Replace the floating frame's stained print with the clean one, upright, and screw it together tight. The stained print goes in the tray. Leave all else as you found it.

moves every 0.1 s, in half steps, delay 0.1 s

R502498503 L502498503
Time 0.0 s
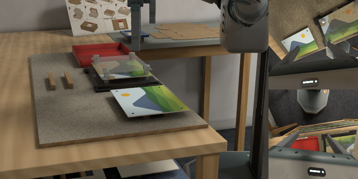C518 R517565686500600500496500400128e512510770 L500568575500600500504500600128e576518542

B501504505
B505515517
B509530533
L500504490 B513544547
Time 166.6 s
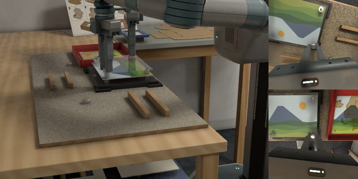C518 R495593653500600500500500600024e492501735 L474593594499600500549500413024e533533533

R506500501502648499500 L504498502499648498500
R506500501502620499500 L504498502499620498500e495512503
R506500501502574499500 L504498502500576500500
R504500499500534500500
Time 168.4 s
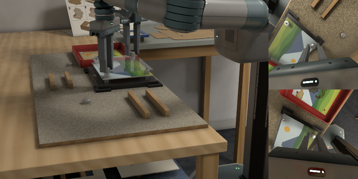C518 R495593653500600500580500559032e496493731 L474593595500600500458500409032e532535533

R504500499500380500500 L503498500500380500500e498492504
R503498500500362500500 L503498500500362500500
R503498500500356500500e479544512 L503498500500356500500
R503498500500352500500 L503498500500354500500
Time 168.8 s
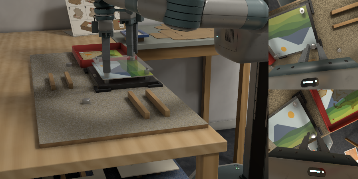C518 R496593653500600500529500596032e493498733 L474593595500600500521500402032e533534533

R501498502500352500500 L503498500500352500500e500490503
R501500502500352500500 L503498500500352500500
R501500502499352498500e483540507 L501498502500352500500e499484506
R502500499499352498500 L501496502500352500500
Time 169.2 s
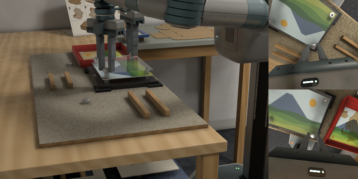C518 R496593653500600500448500586032e490505735 L474593595500600500586500450032e533533533

R503498500500352500500 L501496502500352500500
R503498500500352500500e488538504 L503498500500352500500e496488505
R501498502498352501500 L503500500500352500500
R501498502500352500500 L503498500500352500500e499484506
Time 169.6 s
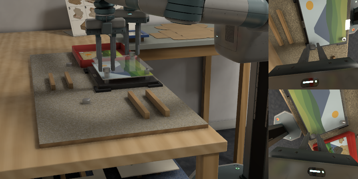C518 R496593653500600500402500519032e488511736 L474593595500600500595500530032e533530534

R503498500500352500500 L503498500500352500500
R503500500500352500500e489532498 L501498502500352500500
R502500499500352500500 L502498499500352500500
R500500500500352500500 L502498499500352500500e501484504
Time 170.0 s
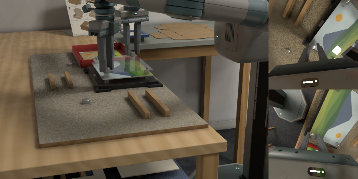C518 R496593653500600500420500440032e486516737 L474593595500600500541500591032e533528534

R502498499500352500500 L503498500500352500500
R503498500500352500500e492530499 L503498500500350500500e502480506
R503498500500352500500 L503498500500350500500
R501498502500352500500 L500496500501352502500
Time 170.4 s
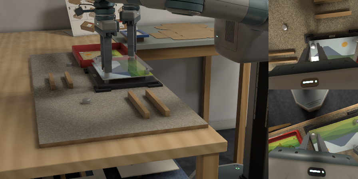C518 R496593653500600500491500400032e485522737 L474593595500600500460500592032e534525534

R501498502500352500500e493528497 L501498502501352502500e502480506
R501498502500354500500 L503498500500356500500
R503498500500390500500 L503498500500390500500
R503498500500434500500 L503498500500434500500
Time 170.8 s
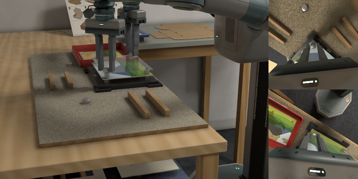C518 R496593653500600500567500426032e484526737 L474593595500600500406500533032e534521535

R503500500
R502500499500492500485 L503498500500492500485
hold
hold
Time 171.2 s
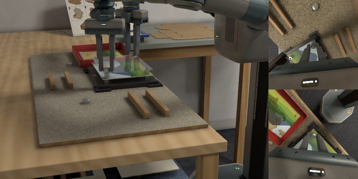C518 R496593653501600500580500440024e483528737 L474593595500600500401500514024e535520535

hold
R503498500498504501500 L503498500500504500500
R503498500501538502500e502488499 L503498500500538500500
R503498500501582502504 L503498500500582500504
R503498500500620500500 L503498500500620500500e496518498
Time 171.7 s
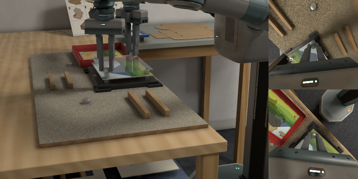C518 R496593653500600500573500432024e483527737 L474593595500600500403500524024e535520535

R503498500500640500500 L503498500500640500500
R503498500500646500500e506474498 L503498500500646500500
R503498500500648500500 L503498500500648500500
R501498502500648500500 L503498500500648500500
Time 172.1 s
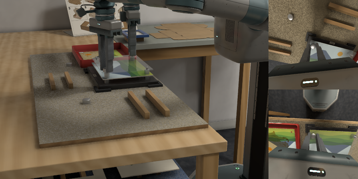C518 R496593653500600500506500400024e484523737 L474594595500600500447500585024e534523535

R501498502500648500500e508472497 L501498502500648500500e494520499
R501498502500648500500 L501498502500648500500
R501498502500648500500 L501498502500648500500
R501498502502648499500e508472494 L501498502500648500500e494520502
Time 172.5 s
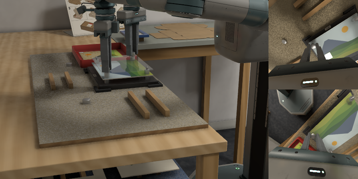C518 R496593653500600500430500429024e486518737 L474594594500600500527500596024e534526534

R502498503502648499500 L501498502500648500500
R502498503502648499500 L501498502500648500500
R504498502500648500500e510468493 L502498503500648500500e495516503
R504498502500648500500 L502498503500648500500
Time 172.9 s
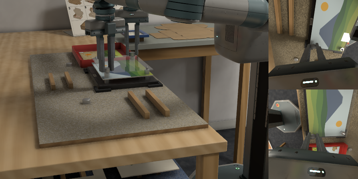C518 R495593653500600500400500504024e487514737 L474594594500600500589500545024e533530534

R504498502500648500500 L502498503500648500500
R504498502502648499500e513464491 L502498503500650500500e494516502
R504498502502650499500 L502498503500650500500
R504498502502650499500 L502498503500650500500
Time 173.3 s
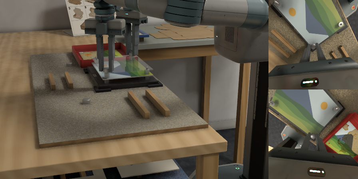C518 R495594653500600500436500577024e489508736 L474594594500600500593500464024e533532533

R504498502500648500500 L502498503500648500500e493514505
R504498502500648500500 L504498502500648500500
R504498502500648500500e517460483 L504498502500648500500
R506498501502648499500 L504498502499648498500
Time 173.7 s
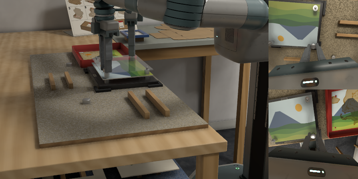C518 R495594653500600500514500599024e491502735 L474594594499600500535500406024e533534533

R506498501502646499500 L504498502499646498500
R506498501502610499500 L504498502499612498500e495506506
R506498501502566499500
hold
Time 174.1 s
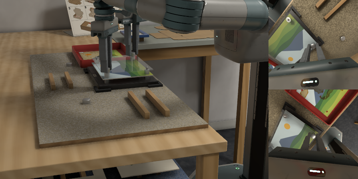C518 R495594653500600500577500564024e495495733 L474594595500600500463500407024e532536534

L504498502500508500500
hold
R504498499
hold
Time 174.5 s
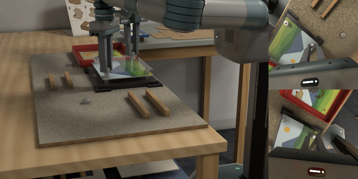C518 R495594653500600500582500558024e495494732 L474594595500600500457500410024e532535534

R503498500500500500500
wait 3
R503498500500500500510 L504496502500500500510
R503498500500500500508 L504496502500500500508
L503498500
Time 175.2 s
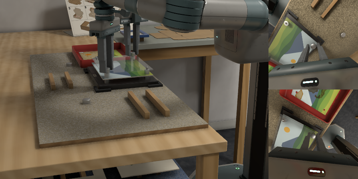C518 R495594653500600500582500557034e495494732 L474594595500600500456500410034e532535534

hold
R501498502500488500500e491516504 L502500499500488500500
R503498500500446500500e478546513 L502498499500448500500
R503498500500402500500 L503498500500404500500
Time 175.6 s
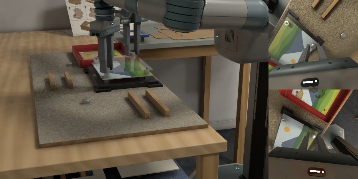C518 R495593653500600500580500560032e495494732 L474594595500600500459500409032e532535534

R503500500500370500500 L501498502500372500500
R503500500500358500500 L501498502500358500500e500490503
R503500500500354500500 L503498500500354500500
R503498500500352500500 L503498500500352500500
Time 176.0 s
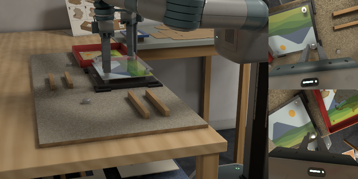C518 R496593653500600500522500597032e491503735 L474594595500600500527500404032e532535534

R502498499500352500500e483542507 L503498500500352500500e500488503
R501498502500352500500 L501498502500352500500
R501498502499352498500 L501496502500352500500
R501498502499352498500e488536504 L503498500500352500500e500486503
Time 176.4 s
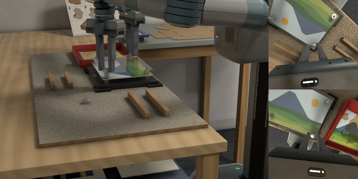C518 R496593653500600500443500582032e488510736 L474594595500600500589500455032e533532534

R503500500500352500500 L503498500500352500500
R502500499500352500500 L502498499500352500500
R503500500500352500500e490534500 L503498500500352500500e500486503
R502498499500352500500 L503498500500352500500
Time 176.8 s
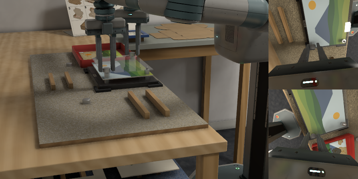C518 R496594653500600500401500513032e487515737 L474594595500600500593500536032e533530534

R501498502500352500500 L501498502500352500500
R503498500500352500500e491532501 L503498500500352500500e499484506
R503498500500352500500 L503498500500352500500
R503498500500352500500 L503498500500352500500
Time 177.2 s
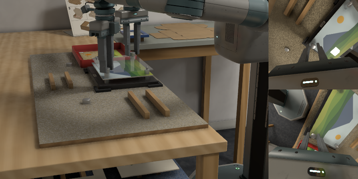C518 R496594653500600500424500435032e485521737 L474594595500600500536500593032e534527534

R503498500500352500500e493528500 L503498500500352500500e499480508
R501500502500352500500 L500498500500352500500
R500500500500352500500 L500496500500352500500
R501500502500352500500e493528497 L503498500500350500500e500482507
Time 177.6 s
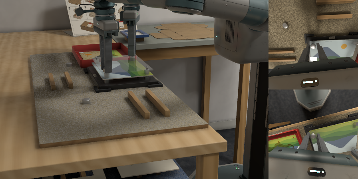C518 R496593653500600500497500400032e484525737 L474594595500600500455500589032e534524535

R502498499500352500500 L503498500500350500500
R503498500500352500500 L503498500500352500500
R503498500500352500500e495524496 L503498500500352500500e501478509
R501498502500362500500 L503498500500362500500
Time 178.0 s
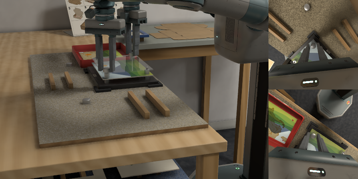C518 R496593653500600500572500431032e483529737 L474594595500600500403500526032e535520535

R500498500500402500500 L500496500500402503500
hold
L503498500
R503498500501496502468 L503498500500496500468
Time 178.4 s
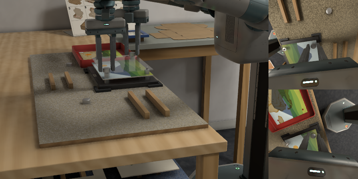C518 R495593653501600500597499476032e483532737 L474593595500600500403500474032e535517536

hold
hold
R503498500498500501500
R503498500498510501500 L503498500502510499500
R503498500500550500500 L503498500502550499500
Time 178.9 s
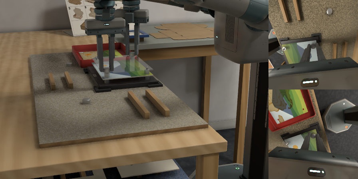C518 R496594653500600500597500477024e483532736 L474593595500600500404500473023e535517536

R503498500500596500500e503486500 L503498500500594500500e495520496
R503498500500628500500 L503498500500628500500
R503498500500642500500 L503498500500642500500
R503498500500646500500e504476499 L503498500499646498500e493522500
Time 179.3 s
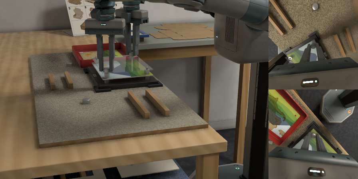C518 R496594653500600500574500432024e483530737 L474594595500600500403500524023e535519535

R503498500500648500500 L503498500499648498500
R503498500500648500500 L503498500499648498500
R503498500500648500500e506474501 L503498500499648498500
R503498500500648500500 L503498500500648500500
